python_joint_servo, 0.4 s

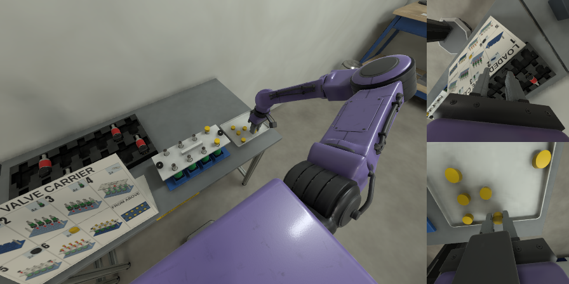R joints 149 66 -7 101 -57 -56 21, 412 -496 39, 0 0 -100, 7 -100 0, 23. L joints 139 73 59 98 -27 -132 15, 461 420 330, 0 0 -100, 83 56 0, 36. Torso joints 823. Base. Head -33 56. Camera 110 -39 667, 47 -30 -83, -54 -84 0
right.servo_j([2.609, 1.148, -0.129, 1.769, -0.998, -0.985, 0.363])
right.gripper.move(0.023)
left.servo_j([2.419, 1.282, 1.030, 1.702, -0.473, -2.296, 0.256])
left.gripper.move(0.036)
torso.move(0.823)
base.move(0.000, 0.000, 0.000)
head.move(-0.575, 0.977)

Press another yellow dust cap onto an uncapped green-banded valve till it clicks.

right.servo_j([2.699, 0.982, -0.005, 1.975, -0.833, -1.169, 0.432])
right.gripper.move(0.000)
left.servo_j([2.419, 1.283, 1.030, 1.703, -0.474, -2.295, 0.256])
